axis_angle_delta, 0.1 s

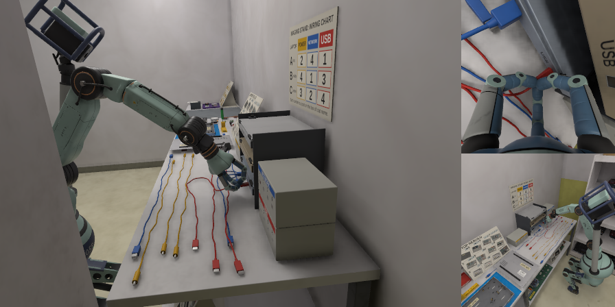R 634 -103 49, 57 2 -82, 40 -88 26, 1, tips 0 -10 134, 5 2 130, -9 4 134. Base. Camera 536 -974 448, 8 95 -31, 99 -10 -6

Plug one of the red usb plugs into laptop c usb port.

position: 0.4 0.0 0.0; rotation: -0.34 -0.94 0.01 0.3; gripper: 0.0; thumb: 0.0 0.9 -0.5; index: -0.5 -0.2 -0.3; middle: 1.1 -0.5 -0.7
base: 0.0 0.0 0.0
